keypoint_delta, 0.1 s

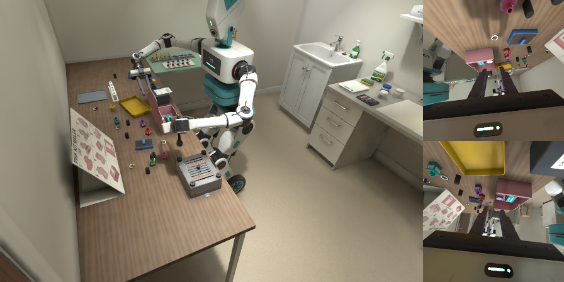R -371 796 1417, 37 56 -74, 89 0 45, 36. L -191 797 1074, -37 56 74, -89 0 -45, 36. Base. Camera 953, 3 64 77, 100 -5 0

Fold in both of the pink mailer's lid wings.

R519500461500500500500500500 L490500502505500502495500497
